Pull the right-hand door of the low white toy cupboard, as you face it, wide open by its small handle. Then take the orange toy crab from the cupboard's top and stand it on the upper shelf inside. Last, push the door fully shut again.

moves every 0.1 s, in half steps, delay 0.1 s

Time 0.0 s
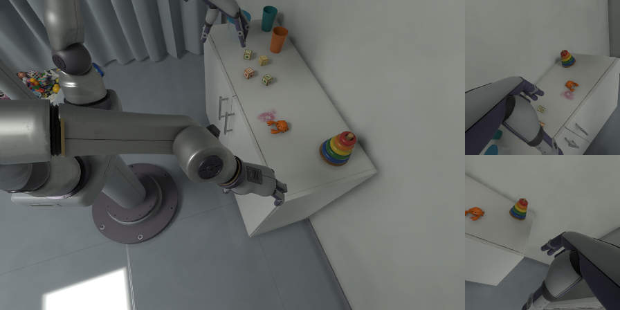C562 R525638299500600500600500502106t516488636i528615637m505616638r482616634 L504616415499600500400499498106t517512636i528385637m505384638r482384634

hold
R500508507504500500500t500506501i499494501m500494500r501494500
R498518520513500499500t500511501i499489501m500488500r501488500
R496532533522502499500t500511501i499487500m500488500r501488500
R494540542527502498500t500512500i499490500m500488500r501489500
R493548548531504498500t500511500i499490500m500488500r501489500
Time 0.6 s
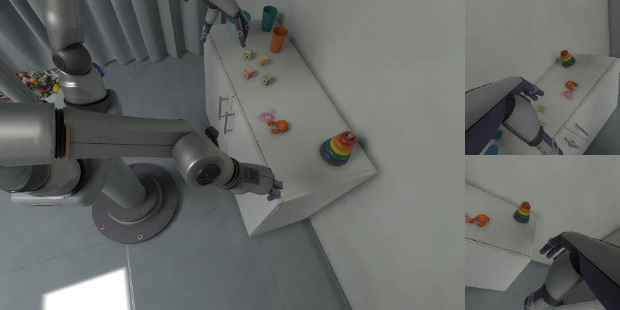C562 R524645306501599515600499501085t517501637i527601638m506603638r484603634 L504616415499600500400499498106t517512636i528385637m505384638r482384634

R491554553536504498500t500511500i499489500m500488500r501489500
R490558559537506497500t500511500i499490500m500488500r501489500
R489554562535506496500t500510500i499490500m500488500r501488500
R487556565532508495500t500509500i499489500m500488500r501488500
R485562571534510494500t500509500i499488500m500488500r501488500
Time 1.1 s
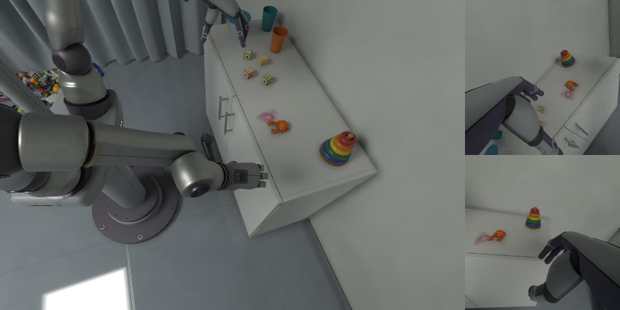C562 R522659324506589546600496495051t517517637i526585638m506583638r485585634 L504616415499600500400499498106t517512636i528385637m505384638r482384634

R484566576533514493500t500509500i499494500m500495500r500494500
R482566577530514492500t500504500i500497500m500499500r500495500
R480566578528516493500t500506499i499494499m500497499
R478566582528518493500t500501500i500497500m500498500
R478566582528518493500t500503499i500497499
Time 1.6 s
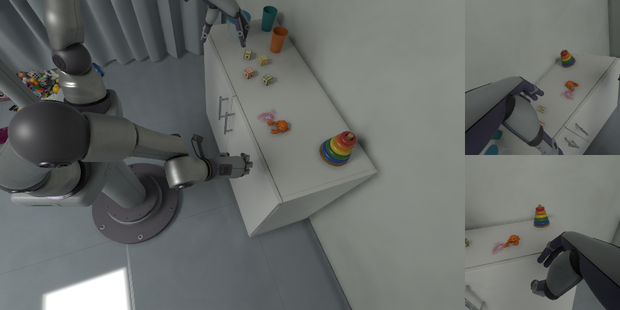C562 R517677346519572567597494479033t517526637i525575638m506576638r486576634 L504616415499600500400499498106t517512636i528385637m505384638r482384634

R480566581527518491500t501511498i500494499m500497499
R480562581526518492500t500501500i500501500m500499500
R477564585527520491500m500501500
R477564585526520490500
R476564583526518490500i500501500m500501500
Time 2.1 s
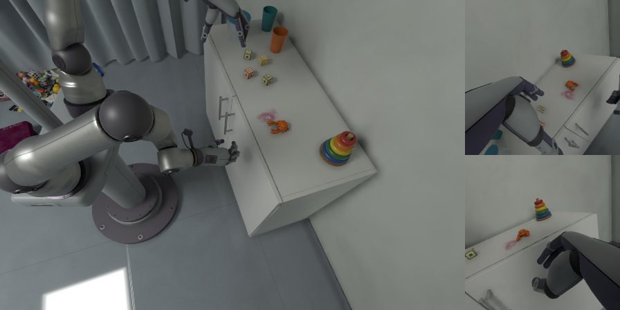C562 R511695371539549578591494458032t517527637i525576638m505576638r486576634 L504616415499600501400499498106t517512636i528385637m506384638r482384634

R475566586526518490500
R478566582526518490500
R478562577526518490500
R477560573526516490500
R482550561522512490500
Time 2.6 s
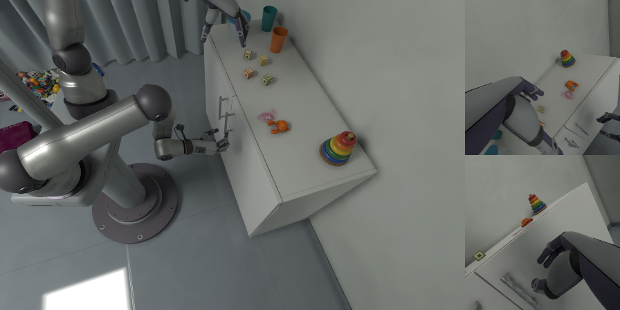C562 R505710391554527580583498445032t516527637i525575638m505576638r486576634 L504616415499600501400499498106t517512636i528385637m505384638r482384634

R485542550517510493500
R489526534511508496500
R495512515
hold
hold
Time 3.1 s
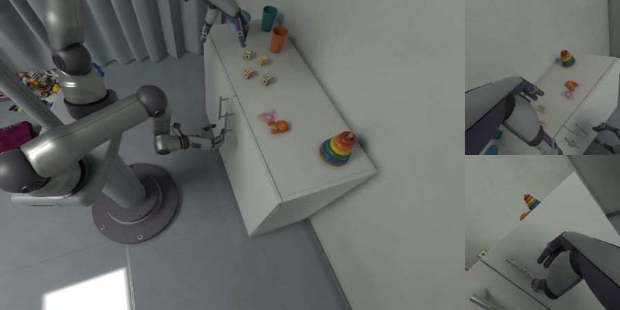C562 R503716398559517579580500440032t516527637i525575638m505576638r486576634 L504616415499600500400499498106t517512636i528385637m505384638r482384634

R509506511
R517512522
R524514530
R528514532t500503500i500498500m500498500r500497500
R526512533t500505500i500496500m500495500r501494500
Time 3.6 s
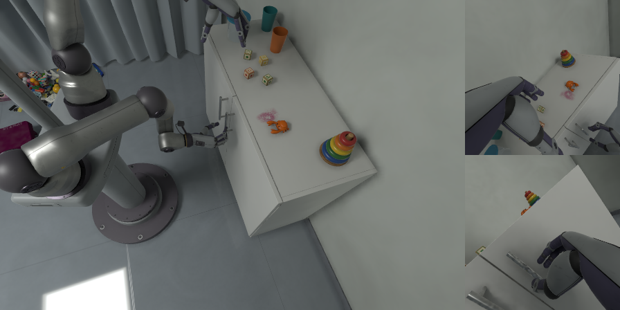C562 R508719404559517579580500440031t516527637i525575638m506576638r486576634 L504616415499600500400499498106t517512636i528385637m505384638r482384634

R522510531i500496500
R519506526t500504500i500496500m500495500r501494500
R515504519t500504500i500496500m500495500r501494500
R509504511i500496500m500495500r501494500
Rt500504500i500496500m500495500r501494500
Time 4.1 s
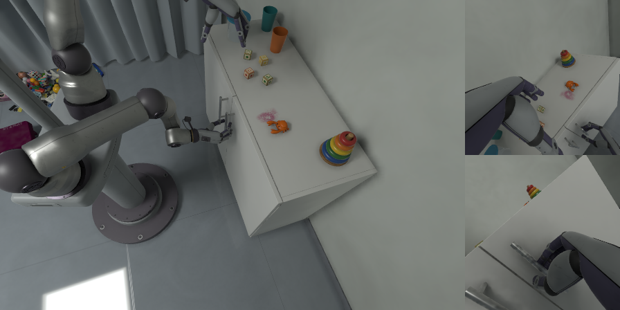C562 R513721411559517579580500440017t517534637i524569638m506568638r487566634 L504616415499600500400499498106t517512636i528385637m505384638r482384634

Rt500504500i500496500m500495500r500499500
Rt500504500i500496500m500495500
Rt500504500i500496500m500495500r500500499
Rt500504500i500496500m500495500
Rt500504500i500495500m500500499
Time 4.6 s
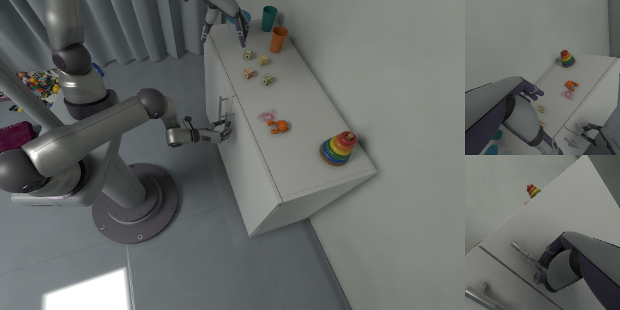C562 R513721411559517579580500440005t517540637i523563638m506561638r487566634 L504616415499600500400499498106t517512636i528385637m506384638r482384634

Rt500504500i500495500m500501500
Rt500504500i500495500
Rt499504500i500501500
R498500501t500506498i500495498m500498499r500498499
R492500498500498500500t502517493i499488495m500494497r500497499
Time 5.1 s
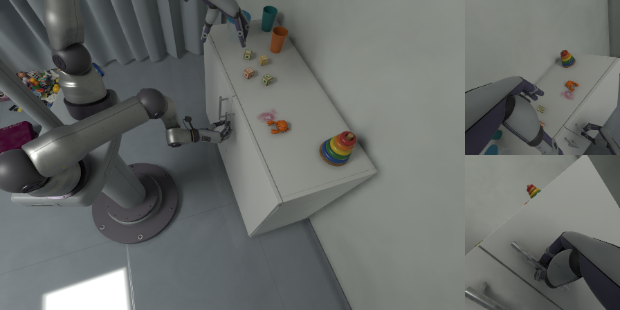C562 R512721411559517579580500440001t517544637i523561638m505562638r487566634 L504616415499600500400499498106t517512636i528385637m506384638r482384634

R485500495500494500500t503526488i498481492m500491496r500495498
R478500490500490500500t503527487i498480491m500491495r500494498
R470500485500486500500t502520491i499485494m500494497r500496499
R462500478500482500500t501506498i500496499m500499500r500499500
R457500474500480500500t500499500i500501500m500502500r500501500
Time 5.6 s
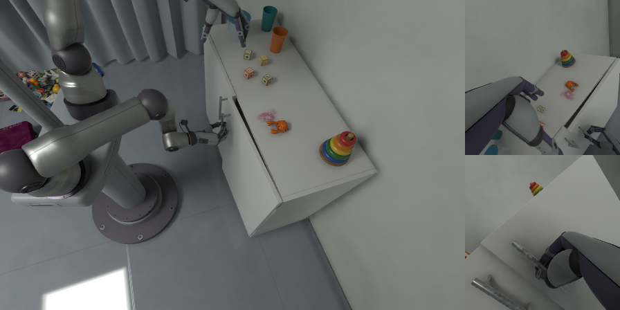C562 R506721408550518585586500449000t517546636i523559638m505560637r487565634 L504616415499600500400499498106t517512636i528385637m506384638r482384634

R450500469501476502500t500498500i500502500m500503500r500502500
R441500462501470502500i500502500r500503500
R429500453502466499500
R425500446502466499500r500501500
R423500438500464500500r500498500
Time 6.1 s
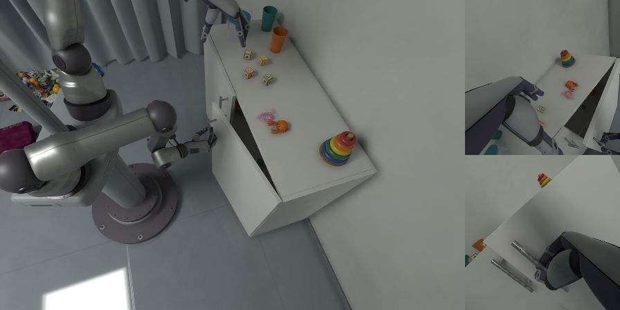C562 R488721397526518595597500474003t517544636i523562639m506563637r487568634 L504616415499600500400499498106t517512636i528385637m506384638r482384634

R422500432502464499500r500497500
R423500426503464501500r500496500
R426500423503466501500
R432498421502468499500
R437498418502472499500m500499500r500498500
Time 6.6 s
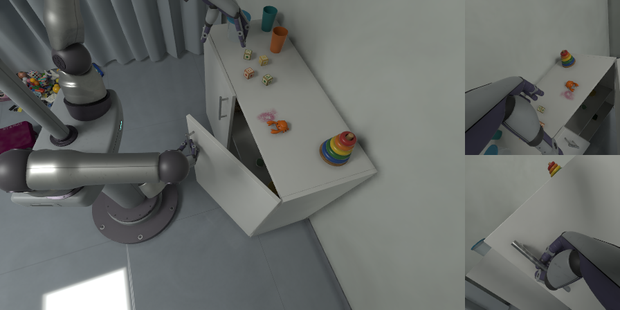C562 R467721378496518598600501504002t517544636i523562638m506563637r487564634 L504616416499600500400499498106t517512636i528385637m506384638r482384634

R440498412502474499500t500499500i500501499
R443500408502474499500t500498501i500501500 Lt500498501i500503501m500503500r500503500
R449500407499476498500i500501500r500499499 Lt500492501i499508501m500508500r501508500
R453502402499480498500 Lt500489501i499512501m500512500r501512500
R458502399500482500500t500499500 Lt500487500i499511500m500512500r501512500
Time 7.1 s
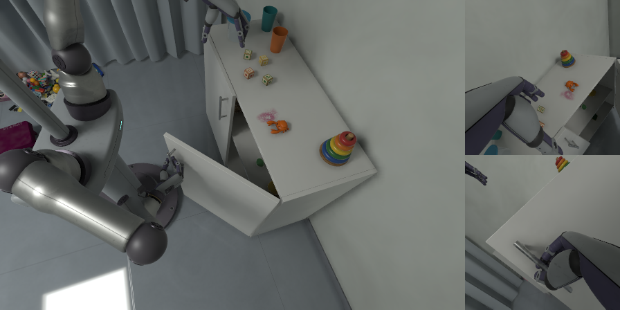C562 R450720350474517595597500526004t517542637i523563638m506562637r487564634 L504616415499600500400499498092t517503637i527395639m506394638r483394634

R465502398500484500500 Lt500489500i499509499m500512500r501512500
R471504397498486501500 Lt500489500i499510500m500512500r501512500
R474504395498490501500 L502502499t500487500i499511500m500512500r501512500
R480502394499492498500 L513510495500498500500t500494500i499511500m500506500r500505500
R485502393500494500500r500499500 L525520488500496500500t500496500i500503500m500505500r500505500
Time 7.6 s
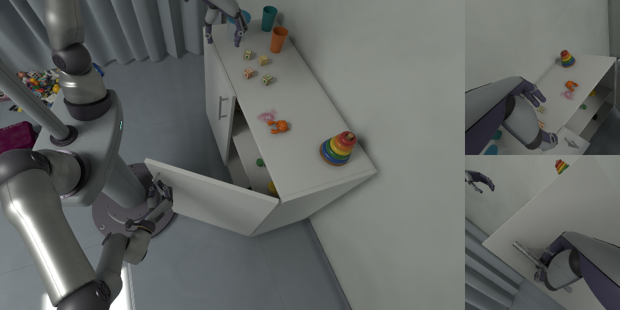C562 R443720322465517592593500536005t517541637i523563638m505562637r487564634 L506618415499600500400499497061t517487637i526411638m506409638r485409634

R489502393500496500500 L539534480500494500500t500502500m500501500r500503500
R494502393 L550542474499494498500t500493500i500503500m500503500
R501502393 L561554470498492497500t500499500i500502500
R506500393 L571560466498490497500t500496500i500503500r500501500
R512500396501504502500r500499499 L572564465498490497500t500487498i499508499m500505499
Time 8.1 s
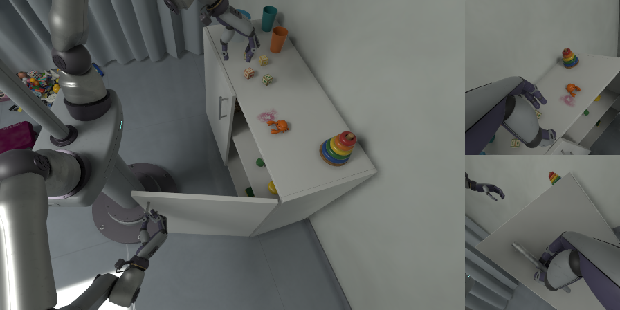C562 R442721296464518592593500537005t517541637i523563638m506562637r487564634 L520630408500600499400500490056t517485637i526412638m505412638r485412634

R516500396501508502500 L573564463498490497500t499500500i500501500m500501500
R521500400500510500500 L571564464498490497500t500503500m500499500
R527502399500510500500 L573568463497490495500
R531502409502512499500 L570564465499488494500m500499500
R532502415502514499500 L570566465499488494500t500501500
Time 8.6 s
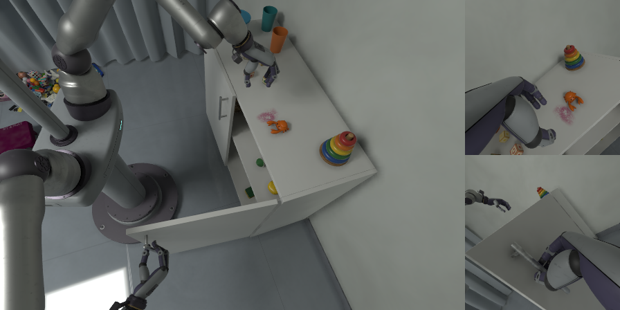C562 R449721268472517595596500528006t517541637i523563638m506562637r487564633 L540648398503600498402503480055t517484637i526414638m505413638r485412634

R532500427500514500500 L568568466498490492500
R531500438500512500500 L566566467498490492500
R527500447500510500500 L558558469498490492500
R524500457500510500500 L549550472498492492500
R521502465500510500500 L538540478499494494500
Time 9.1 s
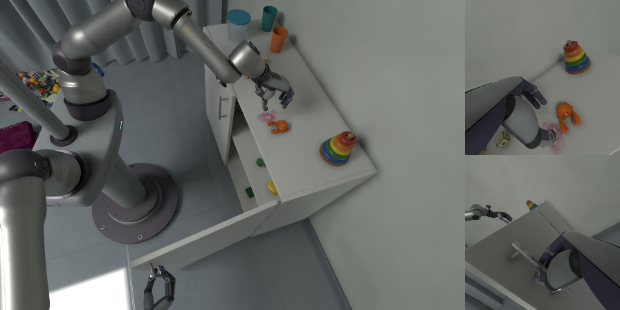C562 R458721251483518597598500517005t517541637i523563638m506562637r487563633 L557665390510599497405508471055t517484637i526413638m505413638r485412634

R517502474500508500500m500501501 L528530484500496496500
R509500488t500499500 L515514494
L506506499
R500500500
hold
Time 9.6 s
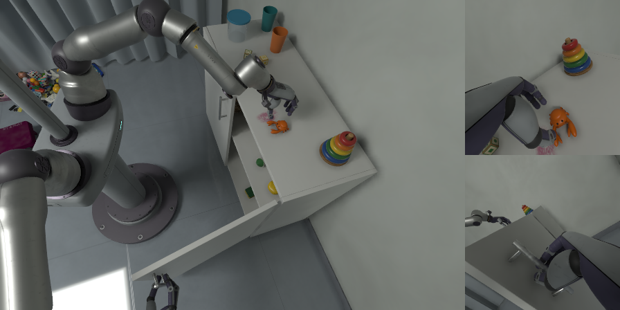C562 R460721248486518597599500514007t517540637i523563638m506563638r487563633 L561669388512599497405510469055t517484637i526413638m506413638r485412634

L500500500
L508508498499498503500
L519518496499498505500
L527532494498500508500
L528538496498500508500
L519542496
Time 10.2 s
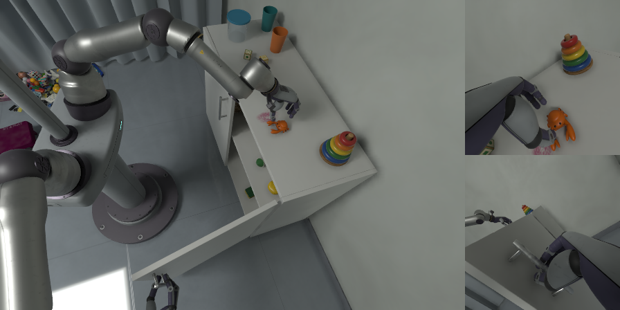C562 R460721248486518597599500514007t517540637i523563638m506563638r487563633 L565675387506600495405504469055t517484637i526413638m505413638r485412634

L508540498
L502534499500500500500
L500528500
L501520502
L500516500
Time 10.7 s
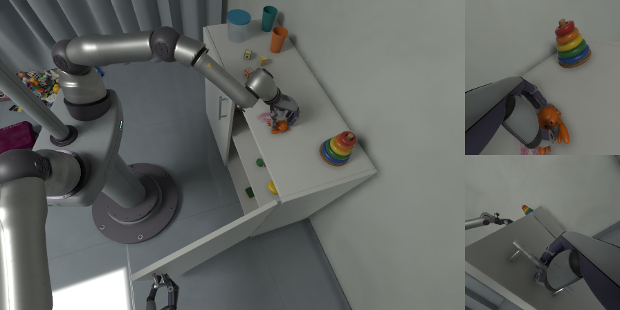C562 R460721248486518597599500514007t517540637i523563638m506563638r487563633 L566683387505600495405503469055t517484637i526413638m506413638r485412634

L499510498
hold
hold
L502504499t500495500i499505500m500505500r500505500
hold
Li499506500m500505500r500505500
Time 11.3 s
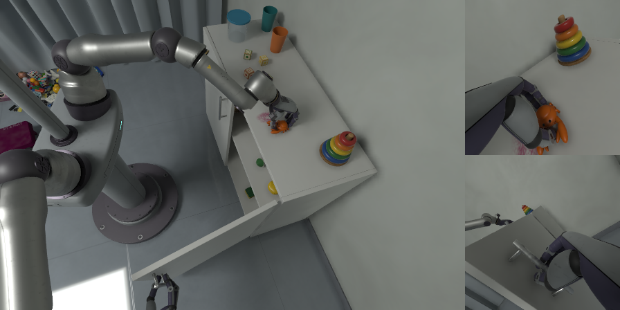C562 R460721248486518597599500514007t517540637i523563638m505563638r487563633 L566685387505600495405503469052t516484637i525416638m506415638r485415634

Lt500495500i499506500m500505500r500505500
Li499506500m500505500r500505500
Lt500495500i499506500m500505500r500505500
Lt500499500m500505500r500505500
Li500501499m500505500r500505500
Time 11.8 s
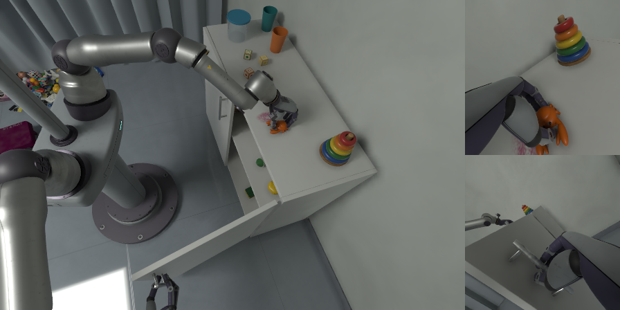C562 R460721248486518597599500514007t517540637i523563638m505563638r487563633 L566685386505600494405503469041t516481637i525424639m505424638r486423634

Lm500505500r500505500
Lt500497500i500504499m500500499r501506500
Lt501491499i499507499m500501499
Lt501485498i499510499m500502499
Lt501481497i499511498m500504499
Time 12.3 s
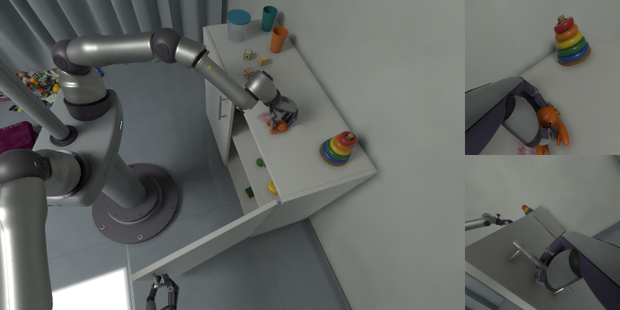C562 R460721248486518597599500514007t517540637i523563638m506563638r487563633 L566685387505600495405503469040t516481637i525425638m506425637r487430634

hold
Lt502482497i499512497m500505499r500502500
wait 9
L500500500
L500494500
L500486500
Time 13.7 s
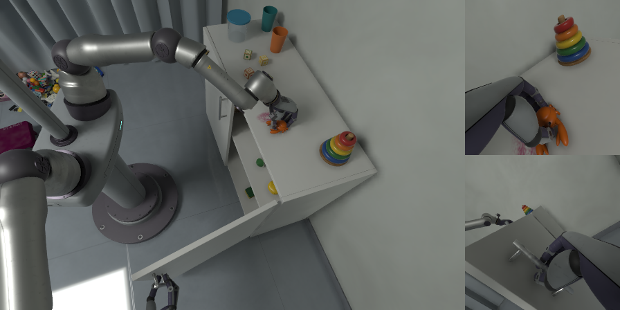C562 R460721248486518597599500514007t517540637i523563638m505563638r487563633 L566685387505600495405503469038t516480637i525425638m505426638r487432634

L499476498
L495472499
L492468498
L489470497
L488478495
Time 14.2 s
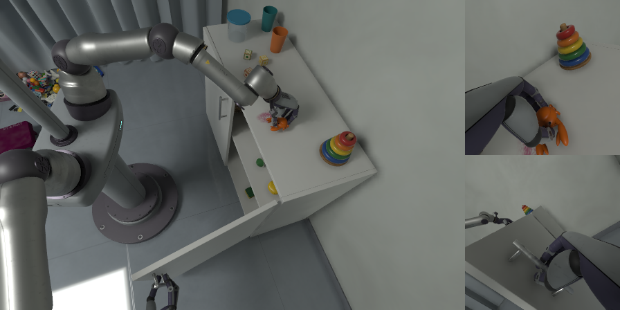C562 R460721248486518597599500514007t517540637i523563638m506563638r487563633 L565677386505600495405503469038t516480637i525425638m505426638r487432634

L492484498
L495494499
hold
L500500500
hold
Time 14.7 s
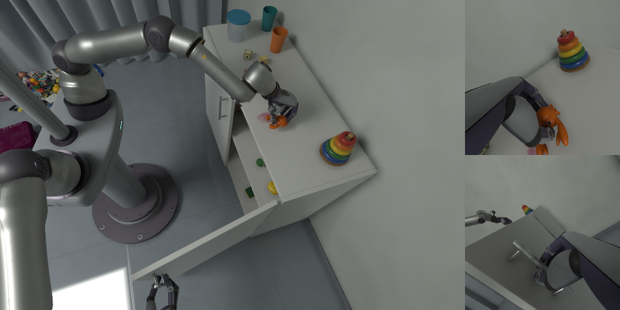C562 R460721248486518597599500514007t517540637i523563638m505563638r487563633 L563675386506600495405504469038t516480637i525425638m505426638r487432634

L491500501
L472500500501498502500
L451498503
L433500504502498503500
L418500506
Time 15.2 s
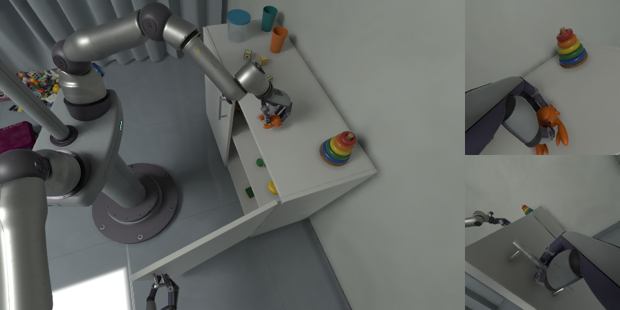C562 R460721248486518597599500514007t517540637i523563638m505563638r487563633 L553675386504600496406503467038t516480637i525425638m506426638r487432634

L405500504501498502500
L400502507501496502500
L398508508
L401520513
L407536519500498500500
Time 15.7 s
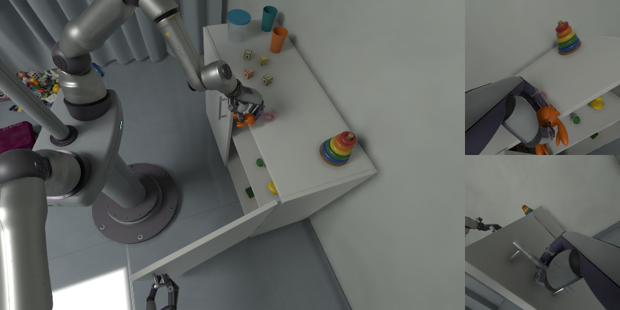C562 R460721248486517597599500514007t517540637i523563638m505563638r487563633 L527677387505600497406504466038t516480637i525425638m505426638r487432634

L416554523500496500500
L431570528
L448580530498498504500
L455588530
L460588530498498501500
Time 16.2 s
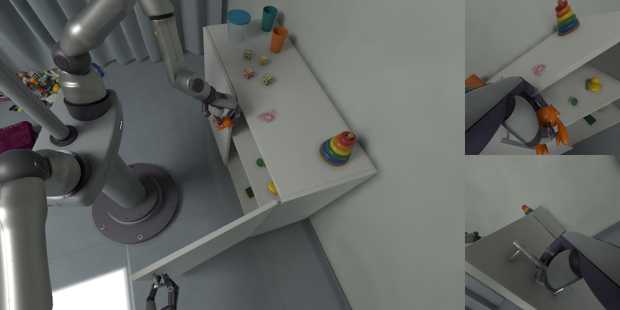C562 R460721248486518597599500514007t517540637i523563638m506563638r487563633 L508698395505600496407503463038t516480637i525425638m505426638r487432634

L468578528497498499500
L473566525
L477554520
L486536512
L493516504m500506498
